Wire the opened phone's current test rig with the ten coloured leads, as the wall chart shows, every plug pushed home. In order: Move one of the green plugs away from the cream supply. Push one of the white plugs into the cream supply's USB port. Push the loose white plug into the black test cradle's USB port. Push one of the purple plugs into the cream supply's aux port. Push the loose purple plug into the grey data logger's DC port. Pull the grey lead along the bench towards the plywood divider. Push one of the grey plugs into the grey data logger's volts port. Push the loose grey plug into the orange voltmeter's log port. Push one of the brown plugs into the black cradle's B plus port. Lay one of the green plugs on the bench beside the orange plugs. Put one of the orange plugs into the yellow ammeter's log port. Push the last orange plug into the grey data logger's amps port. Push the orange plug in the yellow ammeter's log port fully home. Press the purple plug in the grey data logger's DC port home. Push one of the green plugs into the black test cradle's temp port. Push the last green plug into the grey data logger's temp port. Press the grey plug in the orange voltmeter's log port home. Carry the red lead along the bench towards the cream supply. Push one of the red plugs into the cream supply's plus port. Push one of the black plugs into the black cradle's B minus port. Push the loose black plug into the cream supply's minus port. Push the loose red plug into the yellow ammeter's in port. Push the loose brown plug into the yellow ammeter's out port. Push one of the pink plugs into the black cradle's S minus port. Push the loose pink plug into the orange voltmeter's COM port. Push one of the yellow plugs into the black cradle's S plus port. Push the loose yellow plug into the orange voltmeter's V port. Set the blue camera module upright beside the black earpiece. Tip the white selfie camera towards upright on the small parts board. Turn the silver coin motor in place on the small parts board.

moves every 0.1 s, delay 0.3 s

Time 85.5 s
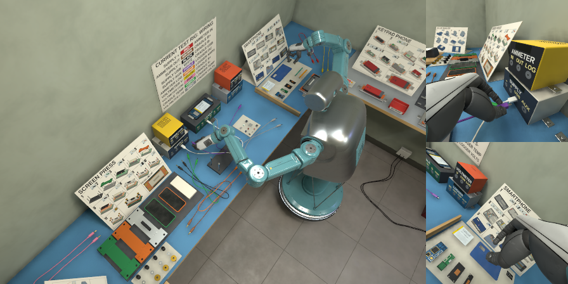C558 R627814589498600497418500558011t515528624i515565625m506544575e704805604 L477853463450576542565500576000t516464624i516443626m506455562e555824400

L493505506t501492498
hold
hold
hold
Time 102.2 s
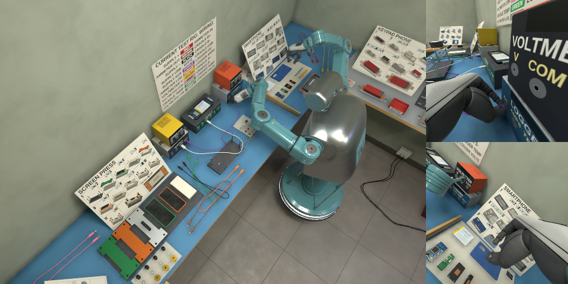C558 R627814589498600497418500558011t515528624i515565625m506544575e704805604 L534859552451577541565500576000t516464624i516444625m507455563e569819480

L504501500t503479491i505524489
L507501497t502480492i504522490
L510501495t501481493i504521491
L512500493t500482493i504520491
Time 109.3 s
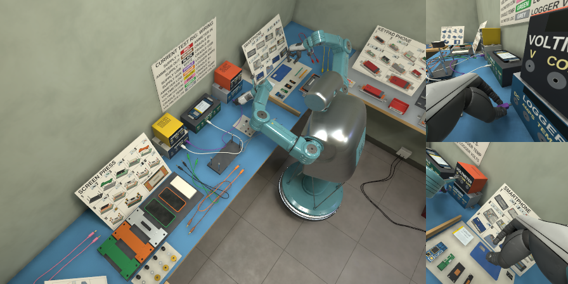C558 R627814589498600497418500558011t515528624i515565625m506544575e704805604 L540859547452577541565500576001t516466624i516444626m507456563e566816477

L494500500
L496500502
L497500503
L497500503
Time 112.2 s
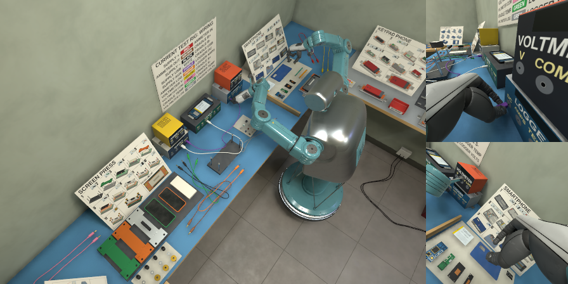C558 R628814589498600497418500558011t515528624i515565625m506544575e704805604 L536859550451577541565500576000t516464624i516444626m507455562e568818479

hold
hold
L496502505
L494502506
L494502507
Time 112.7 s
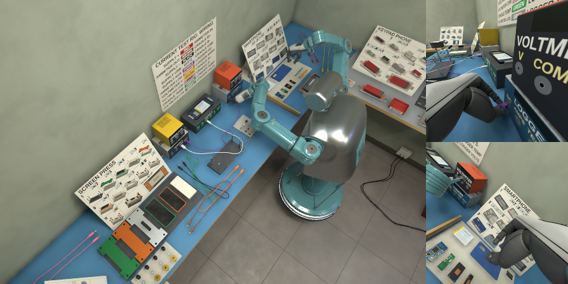C558 R628814589498600497418500558011t515528624i515565625m506544575e704805604 L536859550451577541565500576000t516464624i516444626m507455562e568819479

L494502506
hold
L499501504
hold
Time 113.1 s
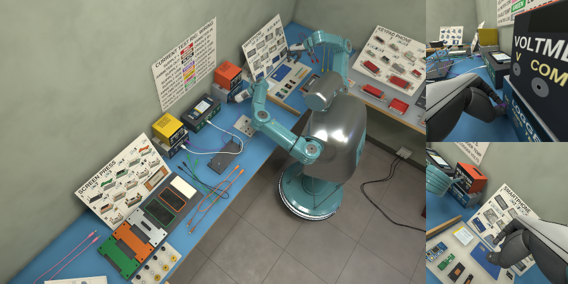C558 R627814589498600497418500558011t515528624i515565625m506544575e704805604 L534859551451577541565500576000t517463623i516444626m507455562e568819480

hold
L502501500t502482493i503522491
L504501497t501494498i501508497
L504501497t499500500i499500500
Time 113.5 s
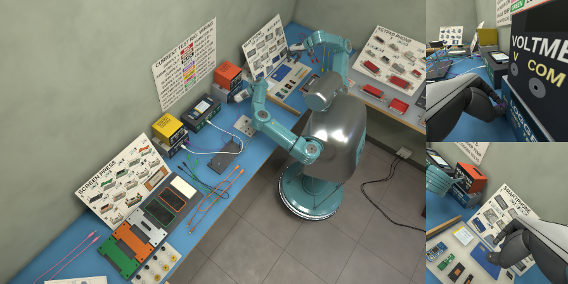C558 R628814589498600497418500558011t515528624i515565625m506544575e704805604 L534859551451577541565500576000t517463624i516444626m507455562e569819480

L504499498t499501500i498499500
L506493495t499502500i499499500
L508487491499501499500t499502499i499499499
L510484483497506499500t499506500i499494499m500500502e489480482
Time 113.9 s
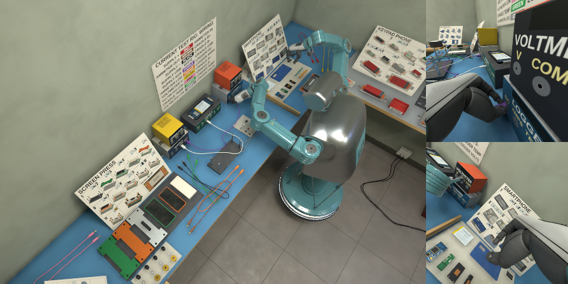C558 R627814589498600497418500558011t515528624i515565625m506544575e704805604 L535859551451576542565500576001t518464624i517442626m507455562e567819479

L509484475495512499500t499506500i499493499e484469470
L505488467493518499500m500501507e481467459
L502493463490522499500t499502501m500503506e479476450
L501495458488526499500m500501507e479482441
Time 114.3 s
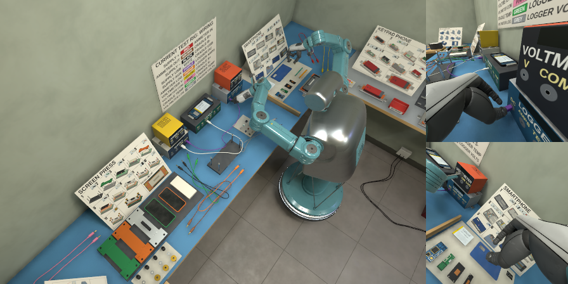C558 R628814589498600497418500558011t515528624i515565625m506544575e704805604 L539854545454578543570502572006t516468624i516439626m507455563e563811472

L500494455487529498500m500499504
L501493454487530498500m500499504
L502493454488530498500
L502494454487530498500e498504427
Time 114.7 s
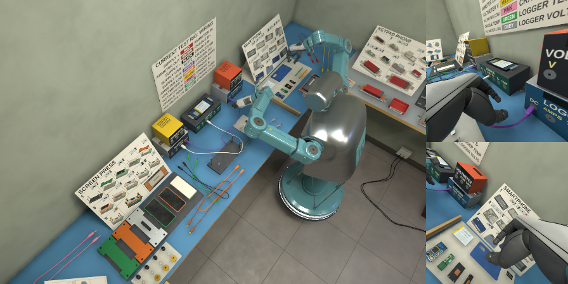C558 R627814589498600497418500558011t515528624i515565625m506544575e704805604 L541851529470585544590509543011t516472624i515434625m507457571e555802448

L501494454487531498500e505507428
L501494455487531498500
L501493455487530499500
L501494456488530499500
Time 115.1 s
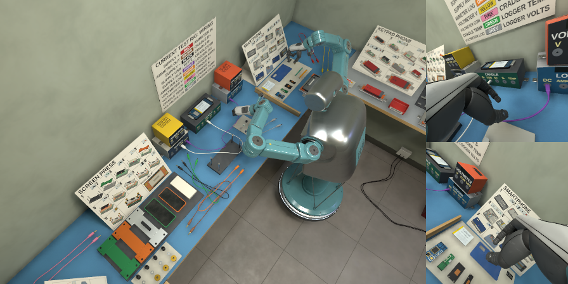C558 R627814589498600497418500558011t515528624i515565625m506544575e704805604 L542848507493593535599511493011t515471625i515434625m507456574e554802417

L502495459488529499500
L501495468490523499500
L501497478493516499500
L500499488496508499500
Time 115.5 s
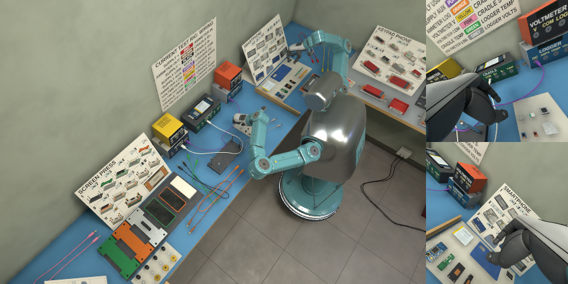C558 R627814589498600497418500558011t515528624i515565625m506544575e704805604 L543846488506598518587504450011t515471625i515434625m507456574e561807393

hold
hold
hold
L500500500 B498496500
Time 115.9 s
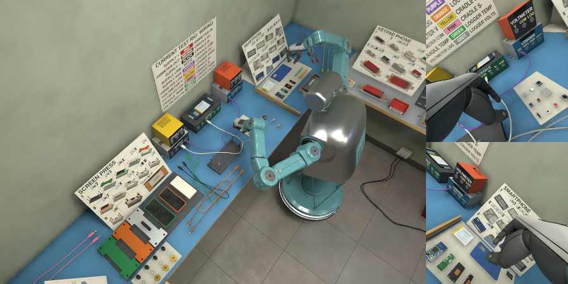C558 R627814589498600497418500558011t515528624i515565625m506544575e704805604 L544845481509599511578500438011t515471625i515434625m507456574e564809388

B493486500
B487472500
B481459499
B477452499
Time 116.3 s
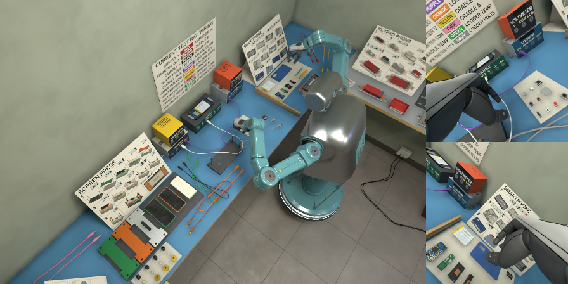C558 R628814590498600497418500558011t515528624i515565625m506544575e706805605 L544845482509599511579499438011t515471625i515434625m507456574e566809390

B477452500
B480457500
B485467500
B491481500
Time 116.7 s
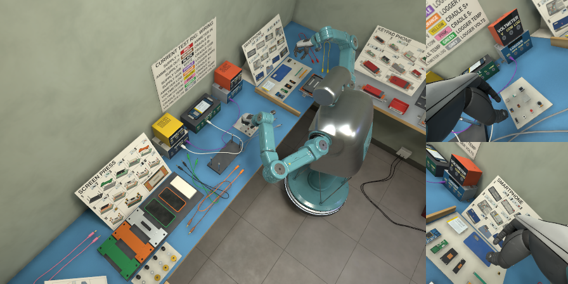C558 R646814601498600497418500558011t515528624i515565625m506544575e724805617 L561845493509599511578500438011t515471625i515434625m507456574e583809402

hold
hold
hold
hold
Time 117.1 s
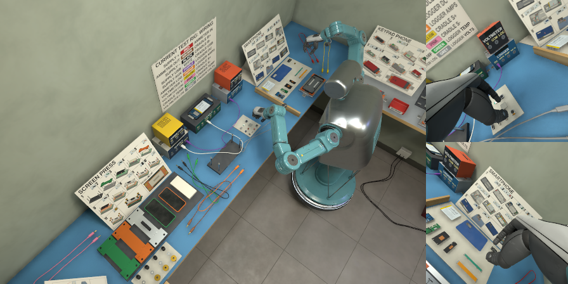C558 R657814609498600497418500558011t515528624i515565625m506544575e734805623 L573845501509599510578500438011t515471625i515434625m507456574e592809408

hold
hold
L498501494501495499500t500499500i500501500
L495502487502488498500
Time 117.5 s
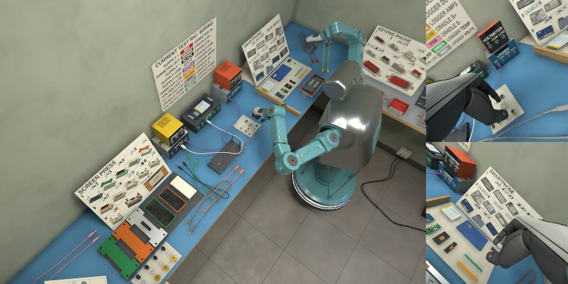C558 R656814608498600497418500558011t515528624i515565625m506544575e733805623 L572845500509599511578500438011t515471625i515434625m507456574e592809407

L491504477504480498500
L489505470505474497500
L488506466506470496500
L487506465506469496500
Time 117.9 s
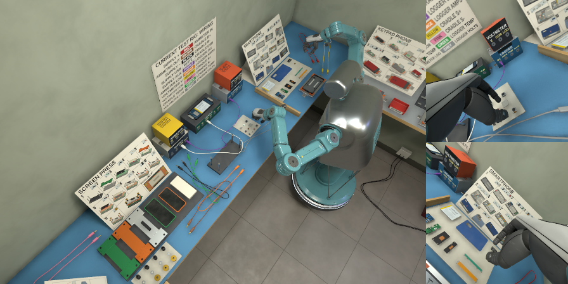C558 R656814608498600497418500558011t515528624i515565625m506544575e733805623 L571846497509599514585499448010t516471625i516435625m507456574e594811404

L487506465505469496500
L487506465505469496500
L487507465505469496500
L487506465505469496500
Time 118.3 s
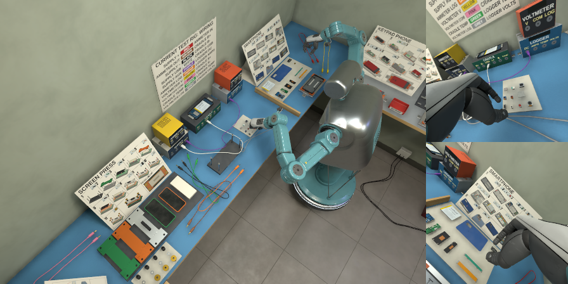C558 R656814608498600497418500558011t515528624i515565625m506544575e733805623 L565848483506596526599497488010t516470625i516435625m507456574e600816395

L488506466505469496500
L488506466506469496500
L488507466506469496500
L489506468505471496500
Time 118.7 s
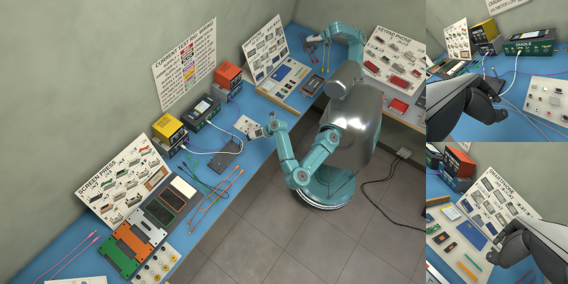C558 R656814608498600497418500558011t515528624i515565625m506544575e733805623 L560850468498594535594490533010t516470625i516435625m507456574e605820391

L491504476503477497500
L494503484502484498500
L497502492501492499500
hold
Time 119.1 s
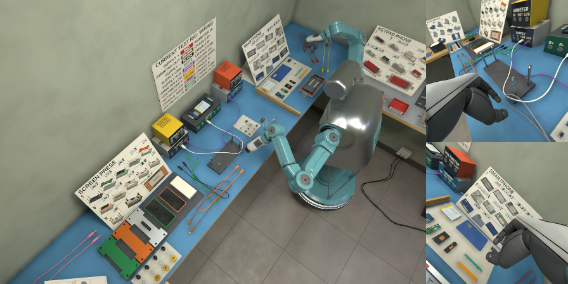C558 R656814608498600497418500558011t515528624i515565625m506544575e733805623 L554853455487591539571481568010t516470625i516435625m507456574e608822388

hold
hold
L498505502
L495510504
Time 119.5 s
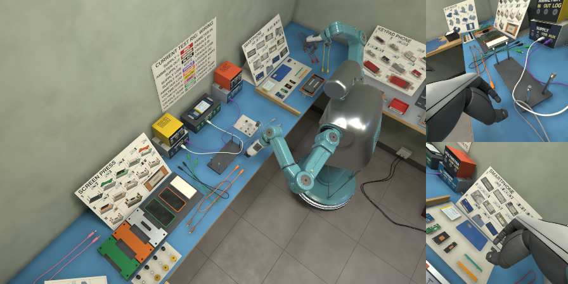C558 R656814608498600497418500558011t515528624i515565625m506544575e733805623 L553854452484591539563479575010t516470625i516435625m507456574e608822388

L493516506
L491519507
L491516507
L492511507
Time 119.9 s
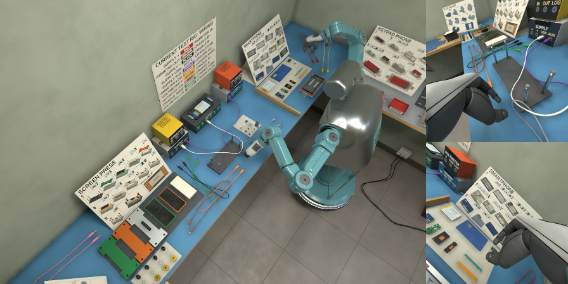C558 R656814608498600497418500558011t515528624i515565625m506544575e733805623 L551857453484591539563479575010t516470625i516435625m507456574e607822389

L493508506
L494505505
L496502503
hold
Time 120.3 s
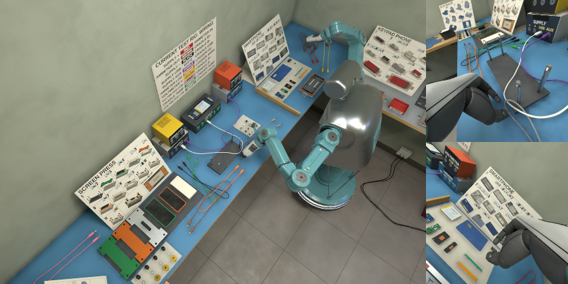C558 R656814608498600497418500558011t515528624i515565625m506544575e733805623 L548863456484591539563479575010t516470625i516435625m507456574e604822391

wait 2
L500500501t500495500i500504500
L499500501
Lt499495500i500504500
Lt499495500i500505500
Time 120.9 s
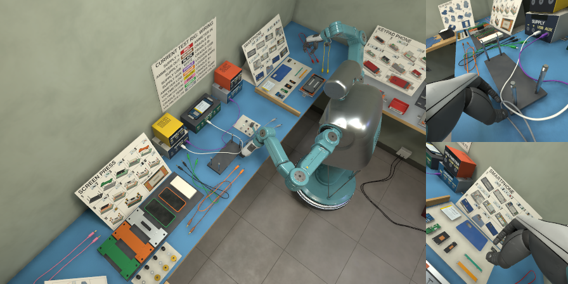C558 R656814608498600497418500558011t515528624i515565625m506544575e733805623 L547864457484591539563479575009t516470625i516436625m507456574e603822392

Lt499495500i500505500
Lt500495500i500505500
Lt500495500i500505500
Lt500494500i500505500
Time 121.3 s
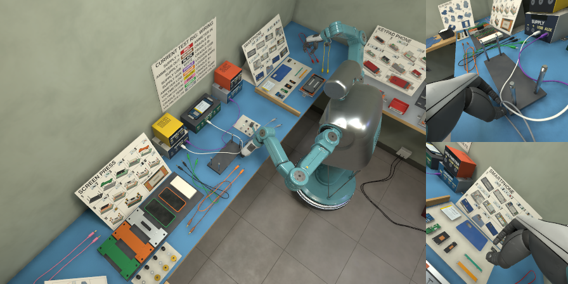C558 R656814608498600497418500558011t515528624i515565625m506544575e733805623 L547864457484591539563479575000t515463625i516441626m507456574e603822392

Lt500493500i501506500
Lt500493499i501507499
L502497497t500493499i501508498
L503493494t501490497i502510497
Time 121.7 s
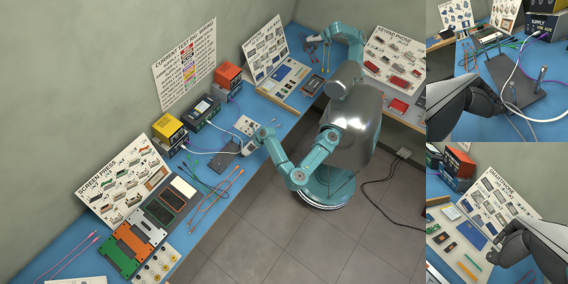C558 R656814608498600497418500558011t515528624i515565625m506544575e733805623 L547864457484591539563479575000t515460626i516445627m507456574e603822392

L503491492t501484495i502515495m500500498
L503492492t502478492i504521492m500500497
L502495495i504521492m500500497
Lm500500497
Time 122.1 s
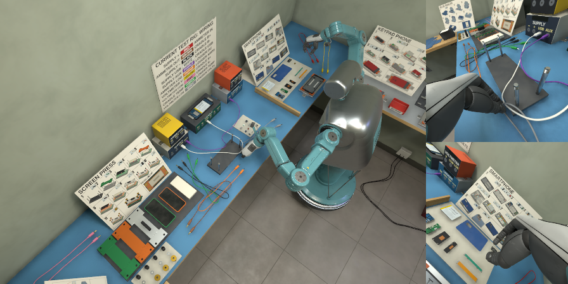C558 R656814608498600497418500558011t515528624i515565625m506544575e733805623 L548861455484591539563479575000t515460626i516446626m507456573e605822391

Lm500500497
Lm500500497
Lm500500497
Lm500500497
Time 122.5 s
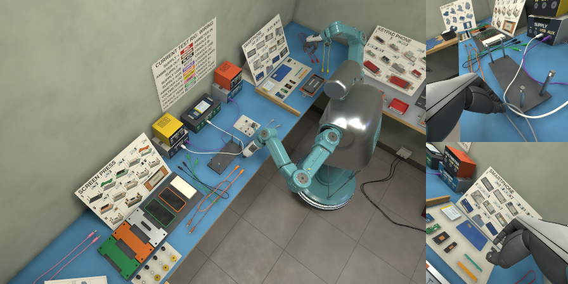C558 R656814608498600497418500558011t515528624i515565625m506544575e733805623 L548860454484591539563479575000t515459626i516447626m507456569e606822390

L499500500m500500497
Lm500500497
hold
Lm500499498
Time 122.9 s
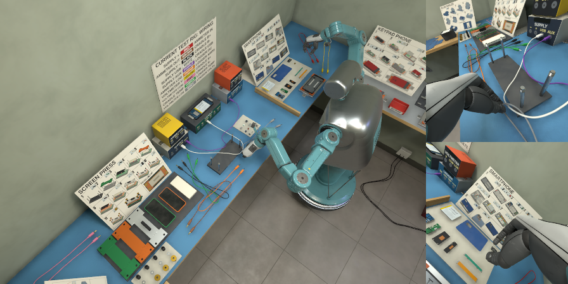C558 R656814608498600497418500558011t515528624i515565625m506544575e733805623 L548860454484591539563479575000t515459626i516447626m507456565e605822390

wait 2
L498495498498500502500t502476491i504522491
L495489495496500503500t502475491
L492483493493500504500
L490480492491501505500i504523490
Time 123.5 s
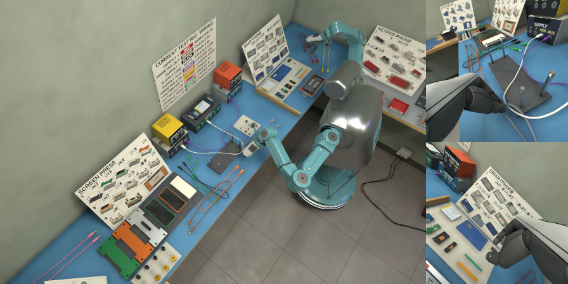C558 R656814608498600497418500558011t515528624i515565625m506544575e733805623 L548860454484591539563479575000t515459626i516447626m507455563e605822390

L489477491491502505500
L489474489492504505500
L488471489495508504500
L488470489497511503500
